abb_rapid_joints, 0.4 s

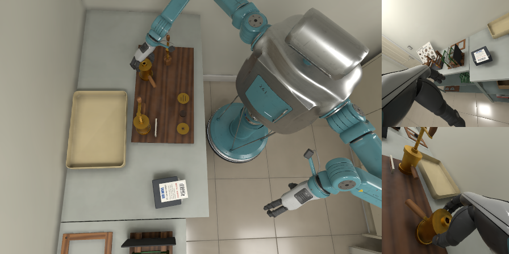R joints 87 100 -95 113 65 -41 33, 421 -507 110, 2 -1 -100, 99 -14 2, 61, tips 11 8 124, 23 83 125, 5 84 125. L joints 129 69 -91 126 85 -86 57, 440 280 337, 0 0 -100, -100 0 0, 96, tips 15 12 123, 21 -106 124, 4 -106 125. Torso joints 297. Base. Camera 725 49 1142, -25 -17 -95, -76 65 9
T_ROB_R: MoveAbsJ [87.3,99.6,-95.4,112.6,65.4,-40.7,32.6], vmax, fine, tool0;
T_ROB_R: g_MoveTo 60.7;
T_ROB_R: Set_thumb [11.1,7.6,124.2];
T_ROB_R: Set_index [22.6,82.8,125.3];
T_ROB_R: Set_middle [4.5,83.9,125.0];
T_ROB_L: MoveAbsJ [129.0,68.9,-91.2,125.9,84.5,-86.0,57.2], vmax, fine, tool0;
T_ROB_L: g_MoveTo 96.0;
T_ROB_L: Set_thumb [15.2,12.0,123.1];
T_ROB_L: Set_index [21.2,-105.7,124.2];
T_ROB_L: Set_middle [4.1,-106.2,125.3];
Set_torso [296.7];
Set_base [0.0,0.0,0.0];

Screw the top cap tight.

T_ROB_R: MoveAbsJ [86.7,94.4,-95.9,118.0,44.8,-60.8,76.7], vmax, fine, tool0;
T_ROB_R: g_MoveTo 45.8;
T_ROB_R: Set_thumb [16.6,45.8,117.0];
T_ROB_R: Set_index [20.4,58.6,121.4];
T_ROB_R: Set_middle [4.9,71.0,123.2];
T_ROB_L: MoveAbsJ [129.0,68.6,-91.1,125.7,84.6,-86.1,57.3], vmax, fine, tool0;
